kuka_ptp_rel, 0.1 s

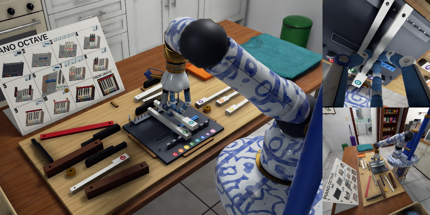R joints -70 48 -80 120 56 67 51, 429 80 83, -3 6 -100, 1 -100 -6, 12, tips 0 -16 147, 10 8 145, -10 8 145. Torso joints 477. Base. Camera -248 689 765, 62 -51 -59, -64 -76 -2

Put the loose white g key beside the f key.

PTP_REL {A1 0.01, A2 0.25, A3 -0.08, A4 0.41, A5 0.90, A6 -0.11, A7 -0.71}
GRIP(0.2)
